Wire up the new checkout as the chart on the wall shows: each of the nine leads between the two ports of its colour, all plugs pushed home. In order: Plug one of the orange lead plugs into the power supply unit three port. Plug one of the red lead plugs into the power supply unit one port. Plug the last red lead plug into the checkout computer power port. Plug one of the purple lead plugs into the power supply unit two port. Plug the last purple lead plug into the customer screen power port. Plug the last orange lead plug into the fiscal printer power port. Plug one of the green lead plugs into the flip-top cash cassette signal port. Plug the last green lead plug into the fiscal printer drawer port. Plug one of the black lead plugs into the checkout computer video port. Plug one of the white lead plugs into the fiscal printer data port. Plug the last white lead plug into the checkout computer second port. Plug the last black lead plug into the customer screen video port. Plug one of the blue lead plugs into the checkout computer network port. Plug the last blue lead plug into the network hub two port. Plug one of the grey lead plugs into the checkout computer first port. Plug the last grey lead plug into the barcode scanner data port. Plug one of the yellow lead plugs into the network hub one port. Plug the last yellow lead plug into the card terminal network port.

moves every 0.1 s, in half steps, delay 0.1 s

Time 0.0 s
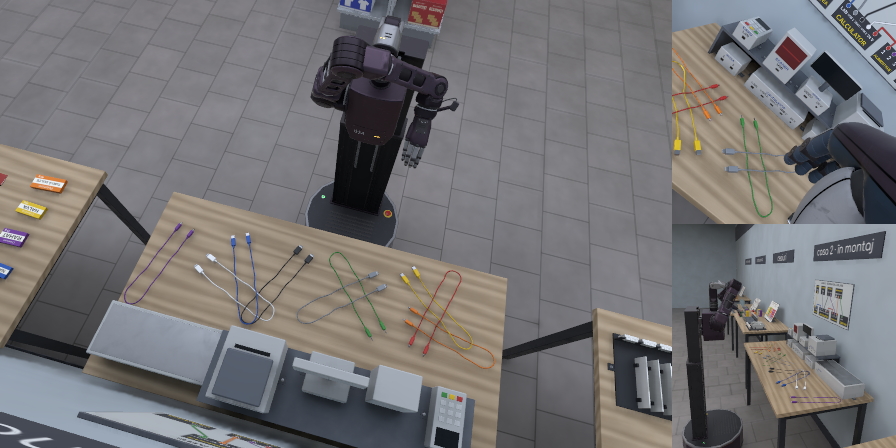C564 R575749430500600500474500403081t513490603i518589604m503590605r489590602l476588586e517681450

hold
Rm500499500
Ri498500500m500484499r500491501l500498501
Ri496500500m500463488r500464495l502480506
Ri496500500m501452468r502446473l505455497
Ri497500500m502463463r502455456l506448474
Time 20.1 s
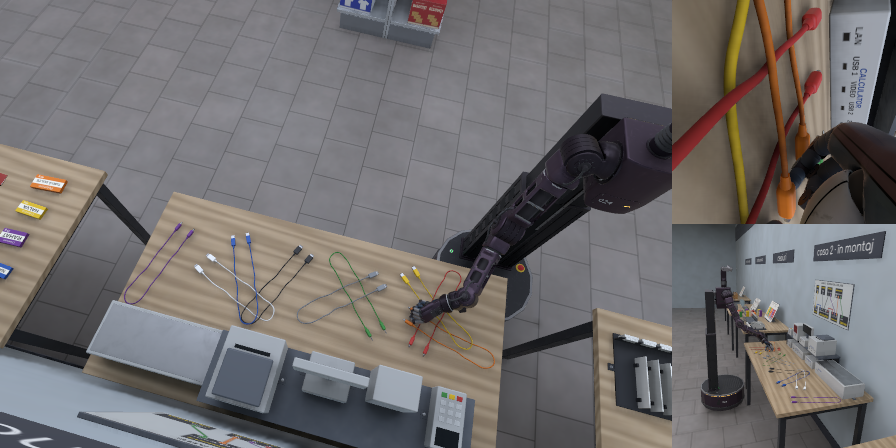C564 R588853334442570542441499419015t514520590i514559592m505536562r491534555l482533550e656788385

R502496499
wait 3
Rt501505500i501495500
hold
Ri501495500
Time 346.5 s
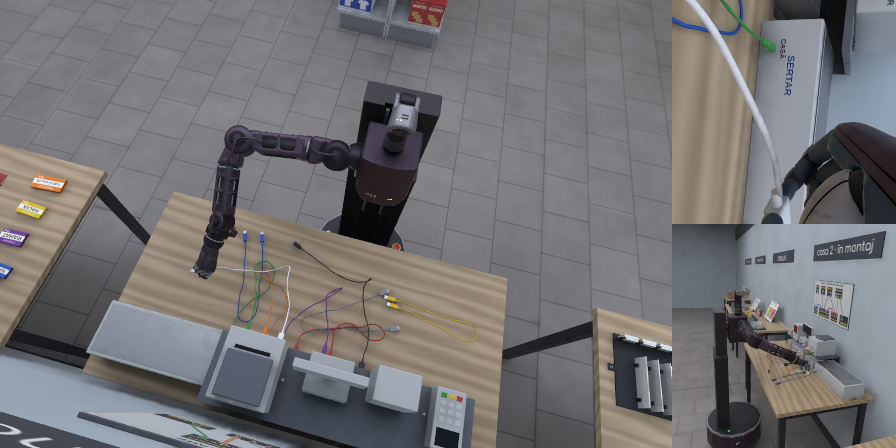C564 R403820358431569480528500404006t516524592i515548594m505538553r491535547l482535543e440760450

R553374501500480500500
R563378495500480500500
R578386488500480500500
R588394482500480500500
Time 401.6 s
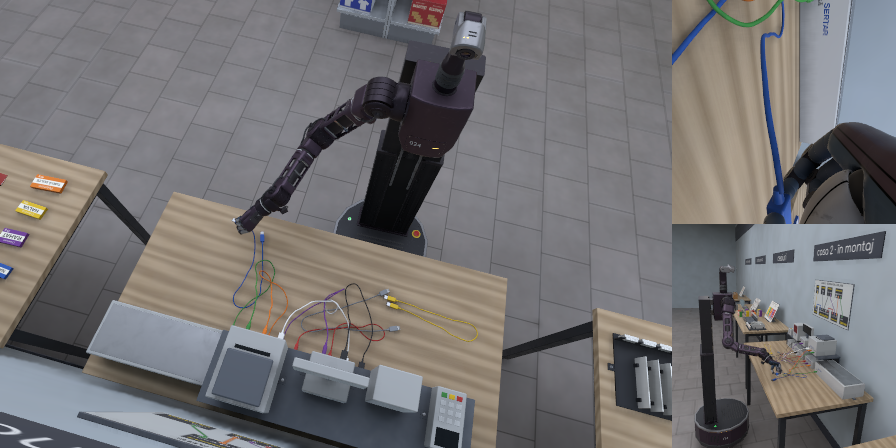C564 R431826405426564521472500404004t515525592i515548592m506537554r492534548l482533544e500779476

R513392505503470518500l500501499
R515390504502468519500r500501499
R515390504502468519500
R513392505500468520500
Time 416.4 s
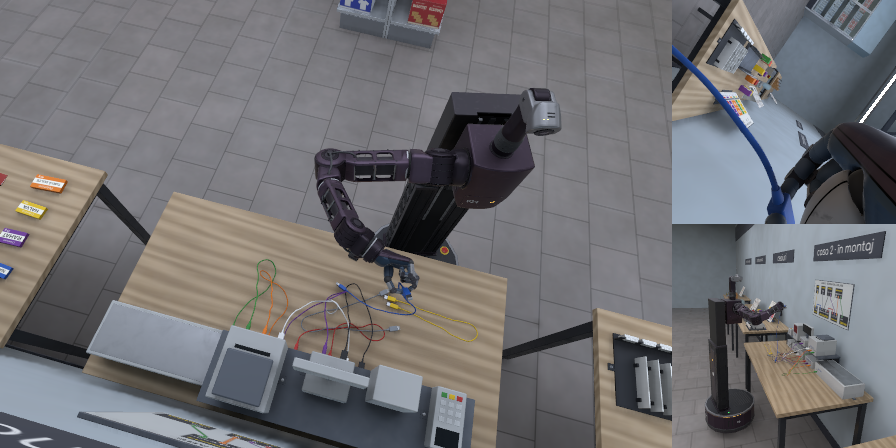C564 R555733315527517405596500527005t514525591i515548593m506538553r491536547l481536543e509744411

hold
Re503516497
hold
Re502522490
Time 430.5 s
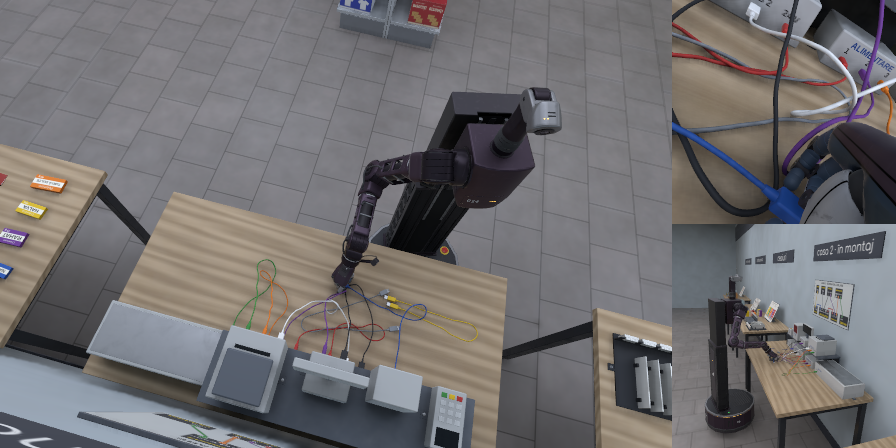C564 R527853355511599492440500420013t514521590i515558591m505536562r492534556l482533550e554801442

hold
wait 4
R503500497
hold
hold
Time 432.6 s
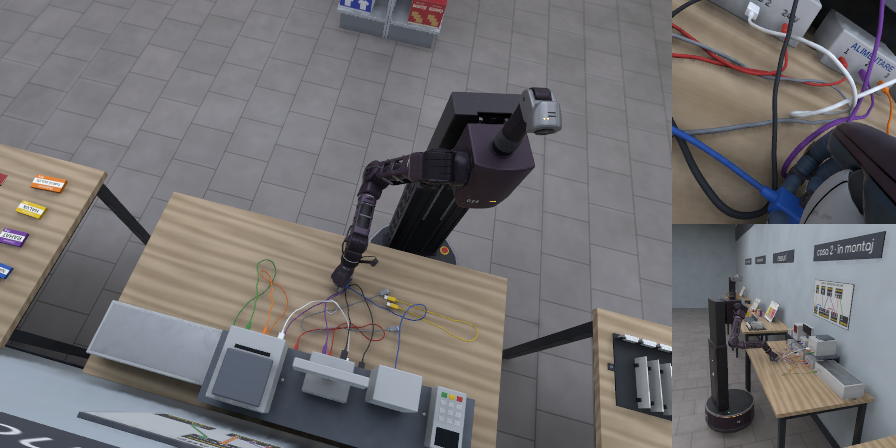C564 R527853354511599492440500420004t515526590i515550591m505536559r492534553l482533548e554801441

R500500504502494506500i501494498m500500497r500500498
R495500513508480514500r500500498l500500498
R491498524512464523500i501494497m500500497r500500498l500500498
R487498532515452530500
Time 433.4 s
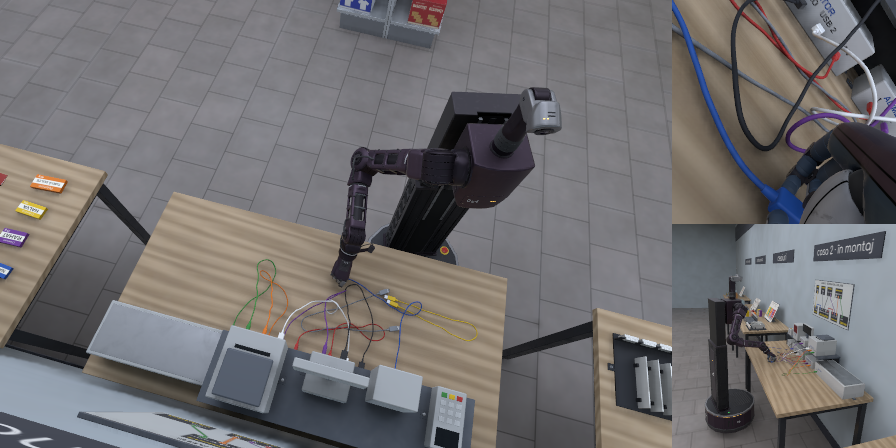C564 R522853364476597501490499401004t515527590i515550591m505537554r492534549l482533544e540787449

R489500520499440548500
R493502509494446546500
R496502502494460535500t500506498r500501499l500501500
R500500500497478519500
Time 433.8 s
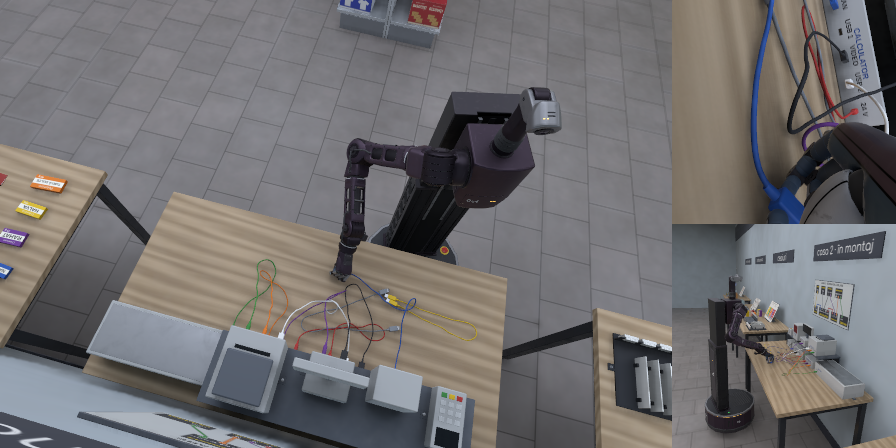C564 R519853366450585485527499404004t515527590i515550591m505537553r492535548l482534543e538782452

R502500499
hold
hold
R499500498496496515500t500503499i501496498
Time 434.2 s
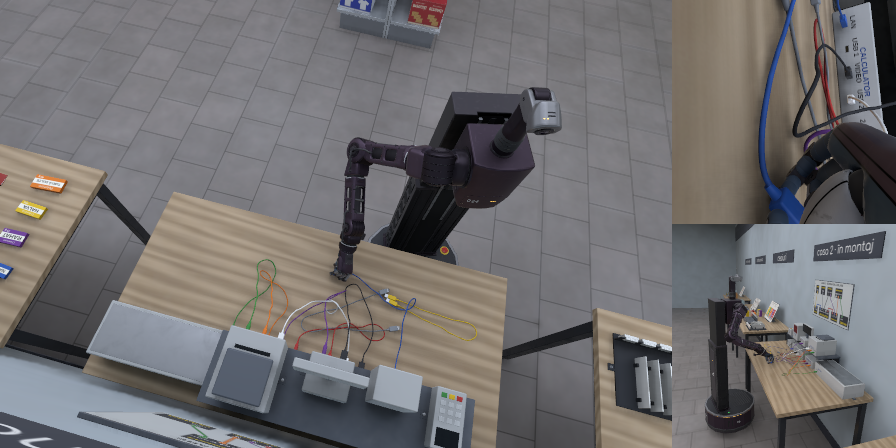C564 R519853366448584483530500405004t515527590i515550591m505537553r492535547l482535543e538782452

R499502498490490528500t500501500i500499500
R500502500490490533500t500499500i500501500
R502502499490496528500t500499500i500501500
hold
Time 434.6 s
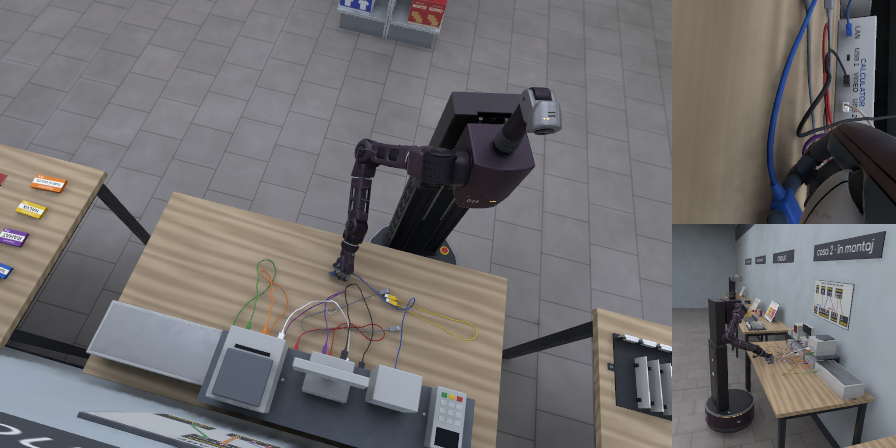C564 R518853366435572476535500406006t515526590i515552592m505537553r492535547l482535543e549789455

hold
R502500499
hold
R502500499501500502500
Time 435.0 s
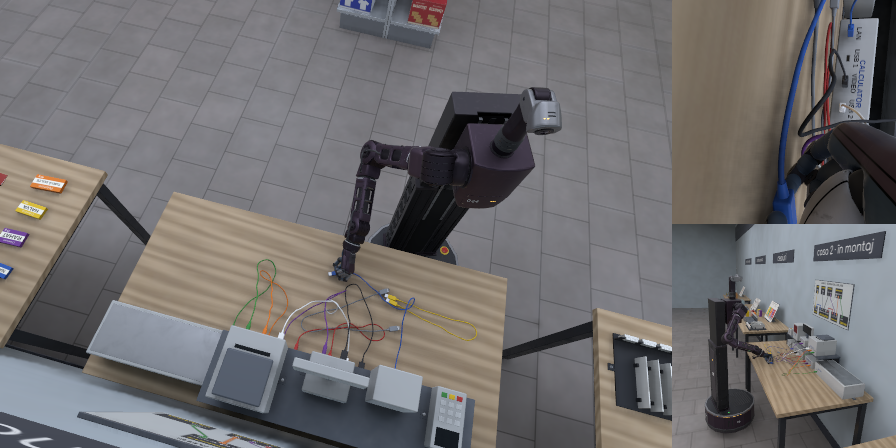C564 R518853366433570475535500406007t515525590i515552592m505537553r492535547l482535543e551790456

hold
Ri500499499
Rt500508497i501493496m500499508r500499507l501498506
Rt501513495i502488494m500499505r500499505l501498504
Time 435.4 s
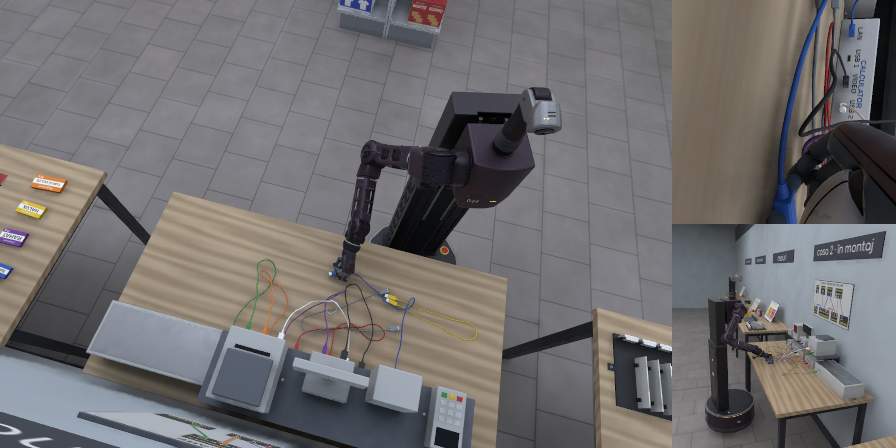C564 R518853366432569475535500406004t515526590i515550591m506536556r492534550l482534546e551790455

Rm500500502r500500501l500500501
Rt501512494m500500497l500500498
Rt501513493
Ri502489494m500500498r500500498l500501498e520512500
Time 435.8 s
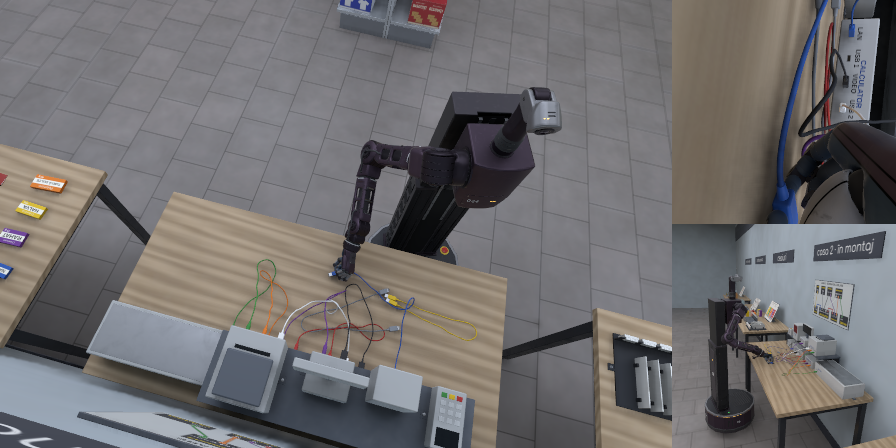C564 R518853366432569475535500406004t515527591i515550591m506536556r492535550l482534545e551790455

Rt502514493i503488494m500501498r499501498l500501498e535522500
Rt502514492i503488493e543526499
Rt502515492i501486493l500501499e540524496
R503508503502500499500t503518490i497486492m500501499r500501499e543526494
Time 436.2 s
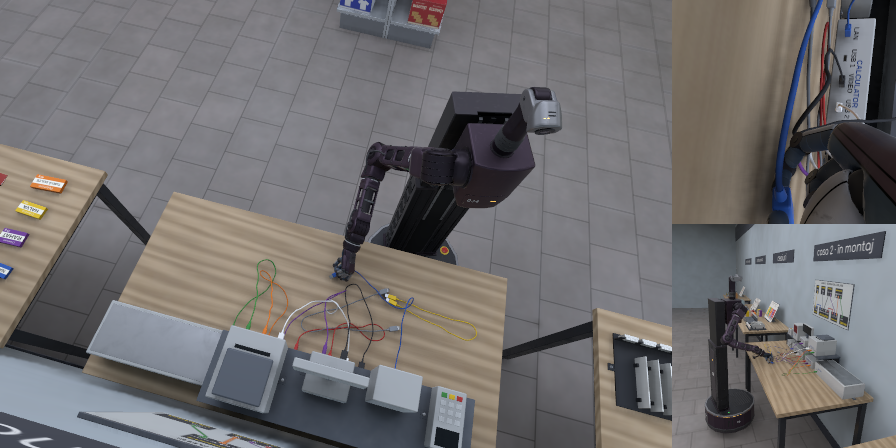C564 R518851365433569474535499406003t513527590i523548591m506537554r491536548l482535543e558794455

Rt505520488i496485491e546528491
R497506497t506522486i499482487e550532485
Rt506522485e555532481
Rt505523484i504480486e561532476
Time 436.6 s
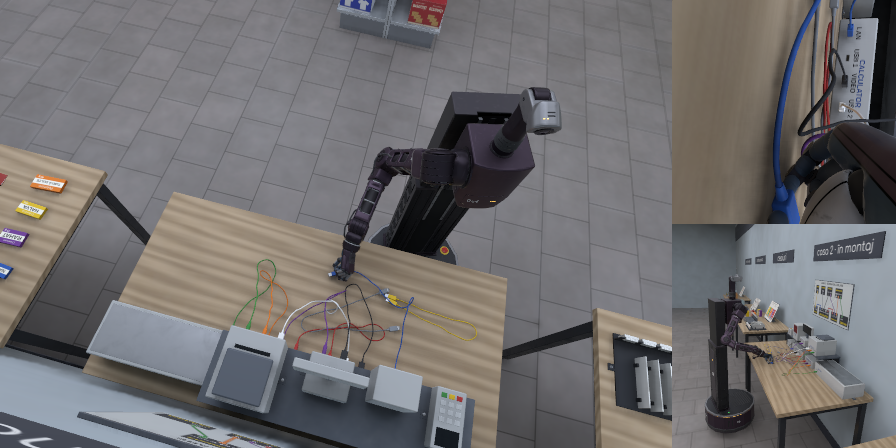C564 R518853366433570475535500406004t514527591i516550592m506538553r491536547l482535543e568800453

Rt505525481i505478483e563534470
R503486497501496502500
R501468493501492502500
R499452492499486503500
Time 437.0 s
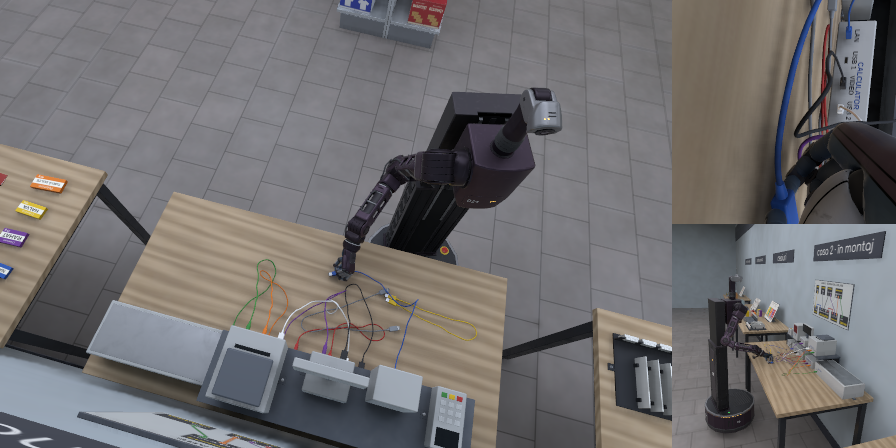C564 R518850365433569473538500407004t516527591i515550592m505538553r491536547l482535543e575804450

R500450491498482501500
R508448488499474503500e448468525
R515446485498468505500e438458527
R520444485496462506500e424444531
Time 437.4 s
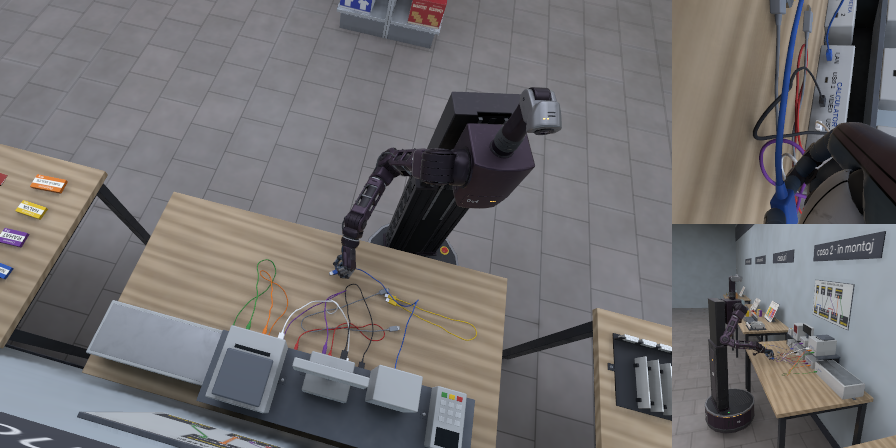C564 R519839363437568462552500415004t516527591i515550592m506538553r491536547l482535543e565798455

R524444485496458506500e412432529
R528444484495456504500
R527446482495456504500e425438508
R528444479493456505500e451464497
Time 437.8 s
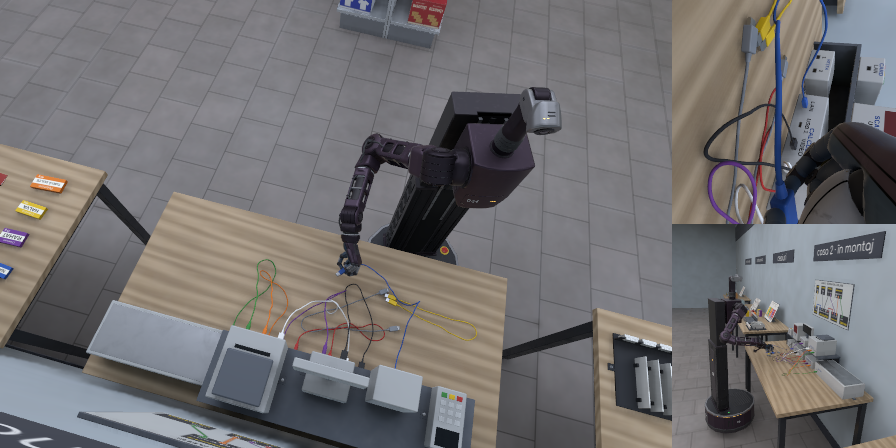C564 R524828359449564443575500434004t516527591i515550592m505538553r491536547l482535543e549784460

R532442473493456505500e462480488
R541438465493456505500e456482478
R548438455494456502500
R553436447494454502500
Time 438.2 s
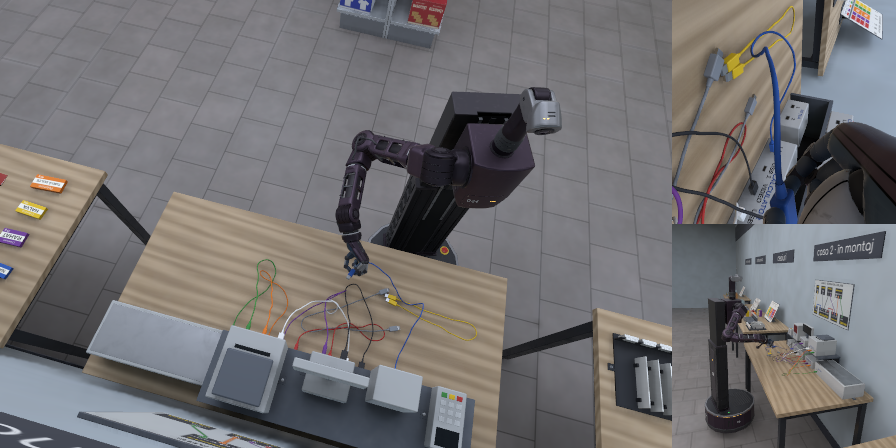C564 R533816353467560427591500459004t517528591i515550592m506538553r491536547l482535543e540780456

R558436438494454502500
R562438436494456502500
R564442437496460500500
R570452439502464499500
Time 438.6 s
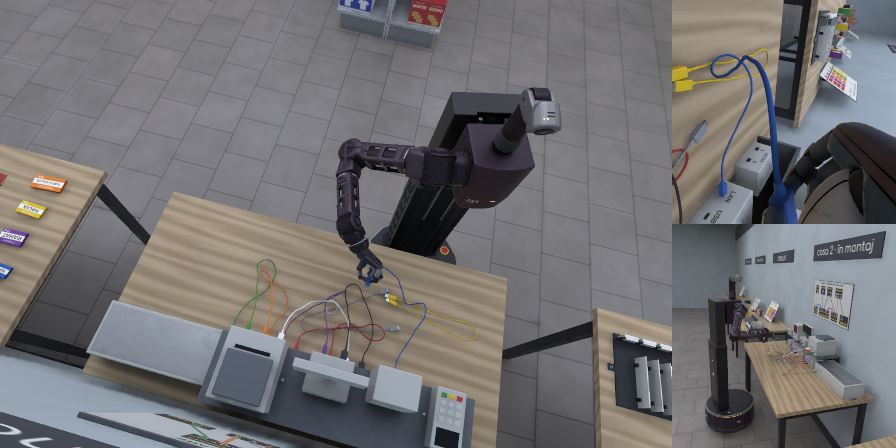C564 R545804340490557418599501488004t517528591i515550592m506538553r491536547l482535543e528778443

R575464441506468499500
R579472442509472500500e443458398
R581478441511476500500e448448390
R577488445511482500500e459444389
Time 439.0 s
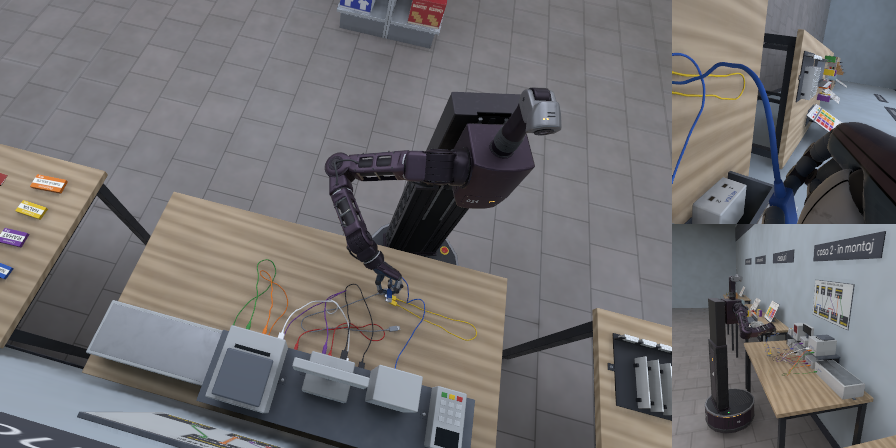C564 R561798329506562422600501508004t517528591i515550592m506538553r491536547l482535543e516770422

R572496449511486500500e475462397
R569508448509494500500e504512409
R576524439507500501500e534566411
R587540430506506499500e558598412
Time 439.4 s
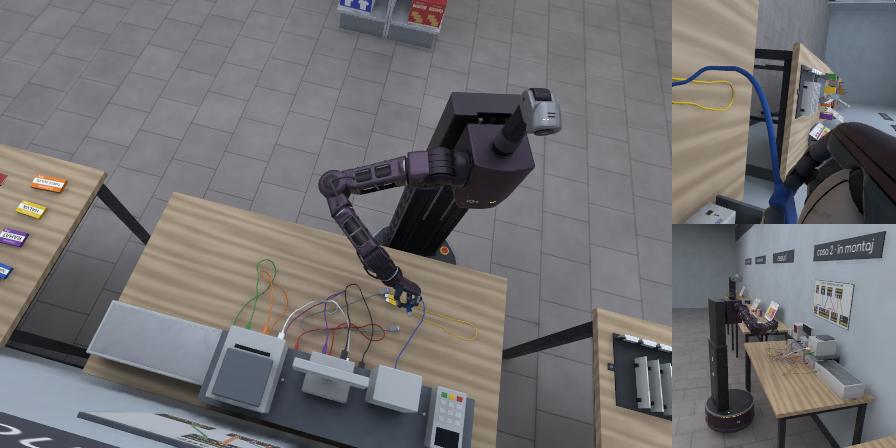C564 R574799318509567426599501513004t518528591i515550592m506538553r491536547l482535543e516770403

R592552425504512498500e575604415
R590560426502516499500t500524481e586596426
R582564428502518499500e590584435
R568566429502520499500e588568447
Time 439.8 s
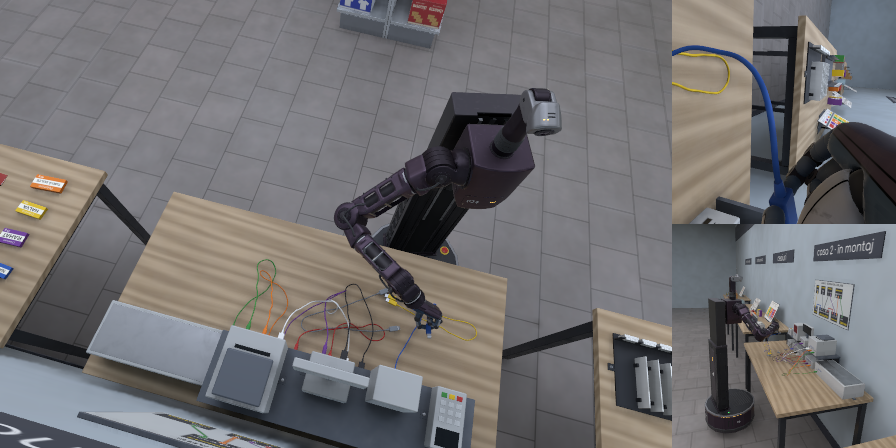C564 R590811303503569427600500504004t517528591i515550592m506538553r491536547l482535543e532789387

R549572431502522499500e583556460
R530576433500524500500e576548469
R515580435500524500500e571540474
R508576438498524501500
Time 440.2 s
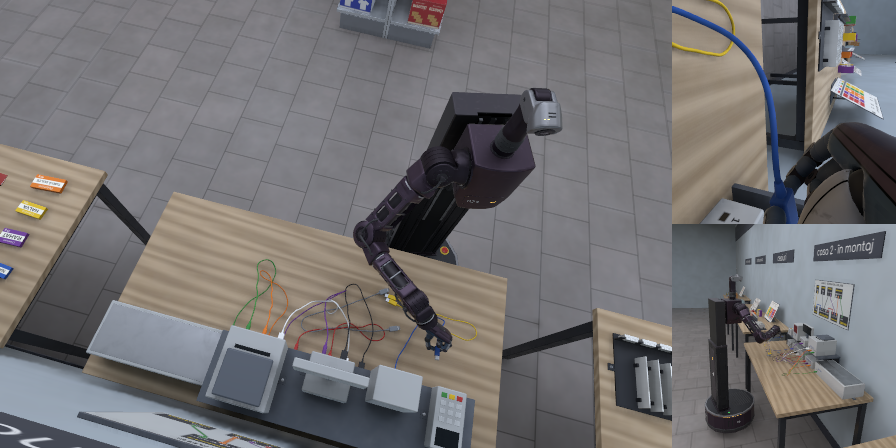C564 R596826290492570429599500489004t517528591i515550592m506538553r491536547l482535543e547798380

R507570445498522501500
R507558456498518501500
R507540471500514500500
R506522484
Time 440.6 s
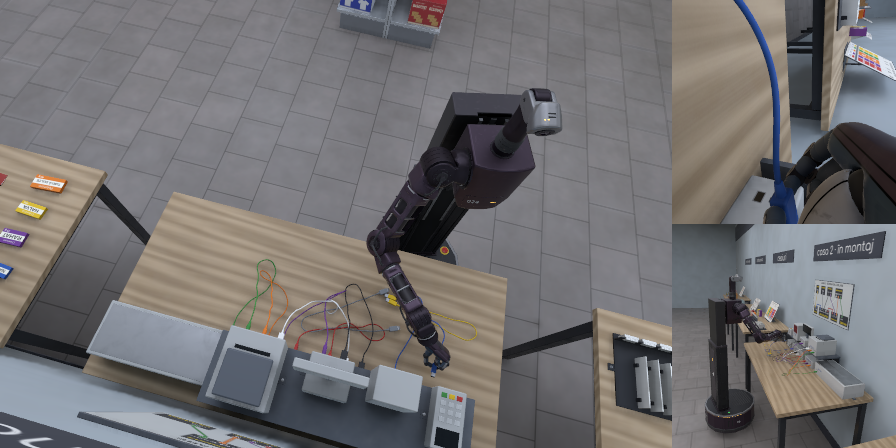C564 R596837280483570430597500477004t517528591i515550592m506538553r491536547l482535543e556801376

hold
R504502500
hold
hold
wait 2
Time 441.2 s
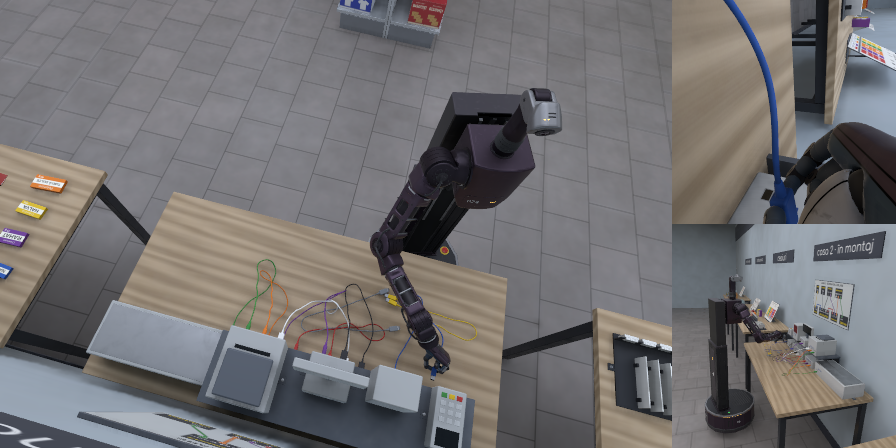C564 R597838279482569430597500475004t517528591i515550592m506538553r491536547l482535543e558802375

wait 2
R499518498502498499500
R497536493504494498500
R494544485506492498500
R492542482506490498500
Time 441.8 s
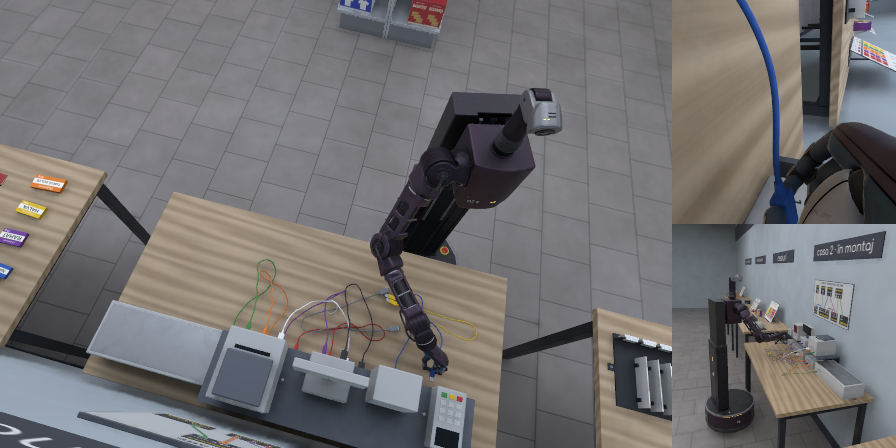C564 R596844278485571432598500479004t517528591i515551592m506538553r491536547l482535543e558800372

R493530479
R494516476
R496504480
R497500488
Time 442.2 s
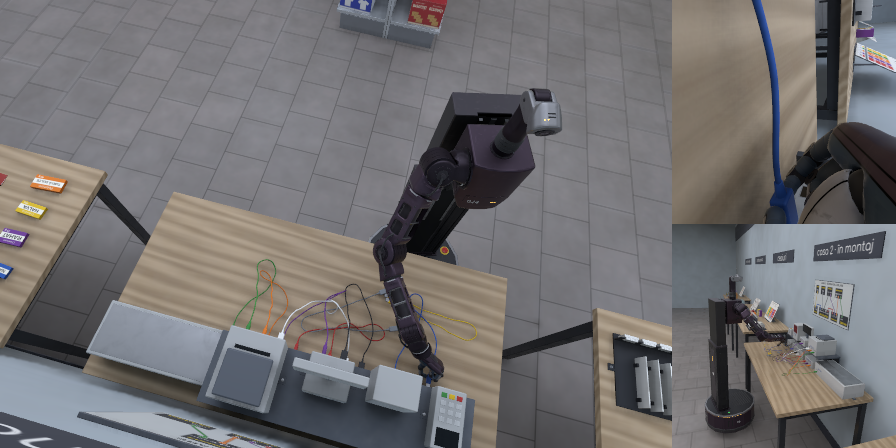C564 R594849273488572432598499481004t517528591i515551592m506538553r491536547l482535543e560797367

R499498494
R499498494
R498498494
R498498494501500502500
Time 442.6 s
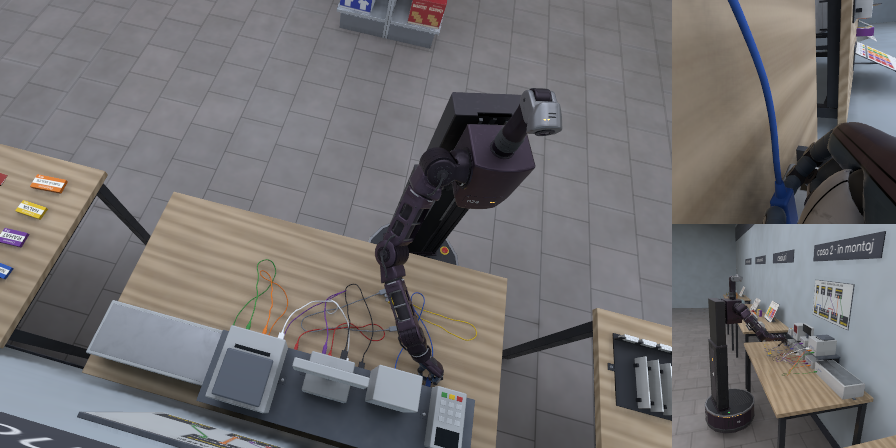C564 R594849272488573432598499482004t517528591i515551592m506538553r491536547l482535543e561797366

R497496493t499524481i505477482
R494496492500500500500
hold
hold
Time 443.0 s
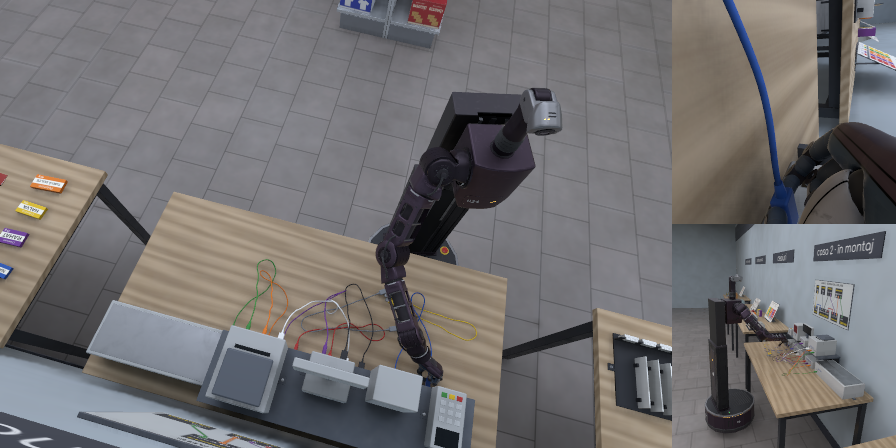C564 R593849272488573433598500482004t515528591i516551592m506538553r491536547l482535543e561796365

R499498494
hold
hold
R499496492
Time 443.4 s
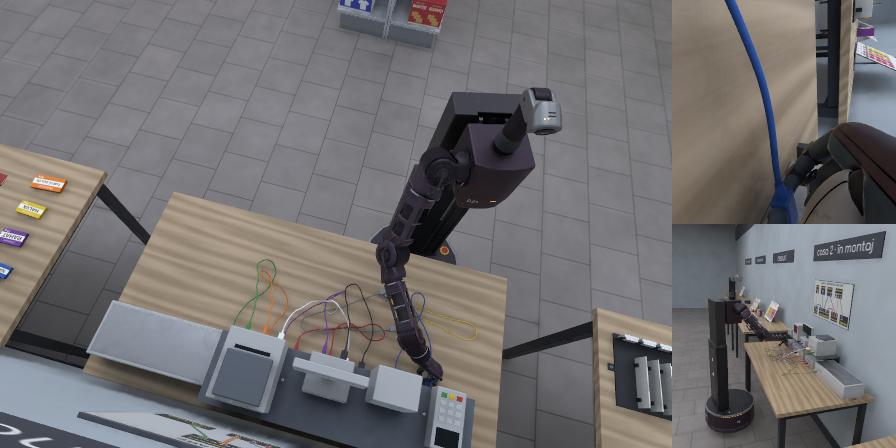C564 R594849272488573433598500482004t515528591i516551592m506538553r491536547l482535543e561796365

R499496487
R497494484
R497494482
R497496482
R496496480
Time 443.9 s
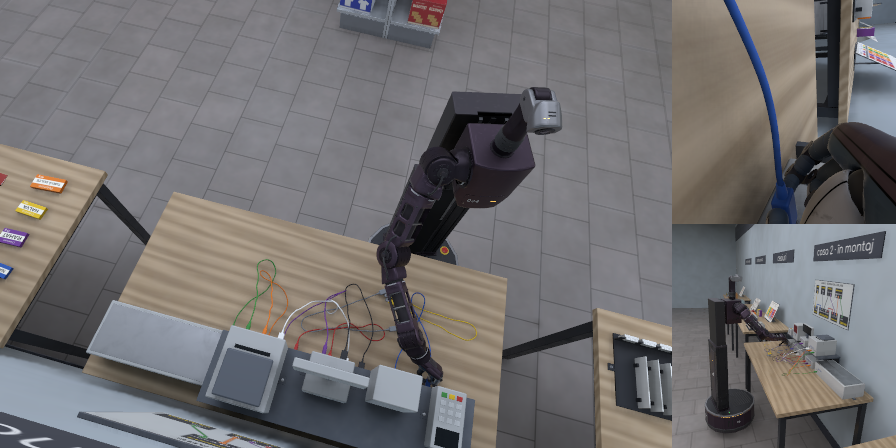C564 R593848271488573433598500482004t515528591i516551592m506538553r491536547l482535543e562796363

R497496477
R496494476t503524483
R495496478
hold
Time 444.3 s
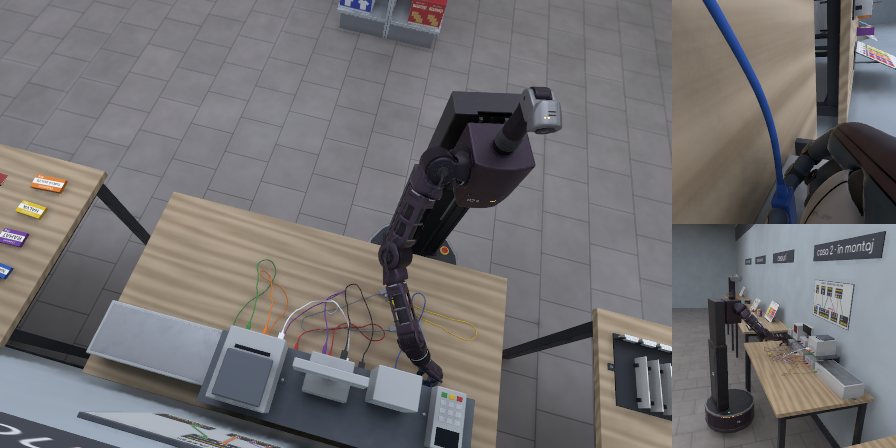C564 R593848269488573433598500482004t516528590i516551592m506538553r491536547l482535543e563795362

hold
R498498496t501519489i503481488
R502498506t500507497i501493497
R501500506t500499500i500501500
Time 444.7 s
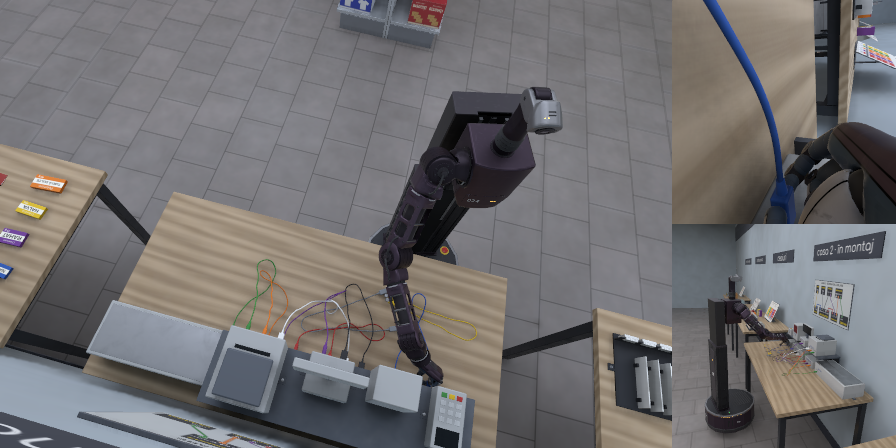C564 R593848269488573433598500482004t516528590i516551592m506538553r491536547l482535543e562795363

R501500506t500497500i500503500
Rt500494500i499505500
R502494506t498488500i498511499m500499504r500498502l501498502
R507476521t498491500i498510498m500498506r500499502l500499502
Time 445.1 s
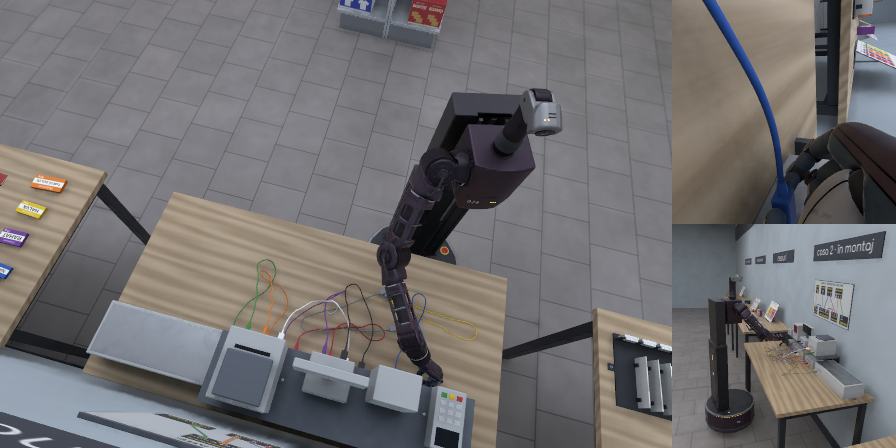C564 R593848270488573433598500482010t516524590i515555593m506538553r491536547l482535543e561796364

R510456544t498495500i499506499m500498506r500498505l500499504
R517440575i500501500m500500505l500499503
R523438599i500499500m500500504l501498503
R531446617r500500502l501499503e461528591
